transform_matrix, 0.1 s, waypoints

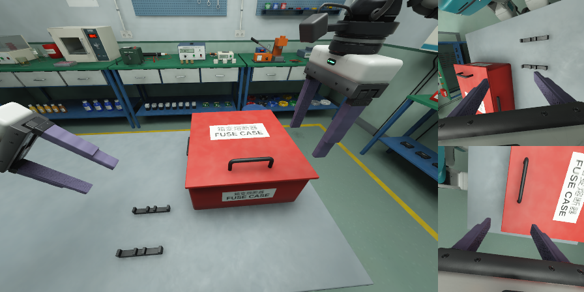R 401 -233 1100, 0 1 -100, 100 0 0, 96. L 378 251 1037, -2 -62 -78, -5 78 -62, 108. Base. Head -5 42. Camera 154 -7 1308, 74 -7 -67, -9 -100 0
right matrix: 0.003 1.000 0.004 0.401 1.000 -0.003 0.007 -0.233 0.007 0.004 -1.000 1.100; gripper: 0.096
left matrix: -0.998 -0.051 -0.023 0.378 -0.026 0.781 -0.625 0.251 0.050 -0.623 -0.781 1.037; gripper: 0.108
base: 0.000 0.000 0.000
head: -0.088 0.732

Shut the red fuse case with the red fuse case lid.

right matrix: 0.006 1.000 0.003 0.389 1.000 -0.006 0.003 -0.296 0.003 0.003 -1.000 1.108; gripper: 0.103
left matrix: -0.999 -0.041 -0.017 0.364 -0.025 0.833 -0.553 0.270 0.037 -0.552 -0.833 1.045
head: -0.088 0.729
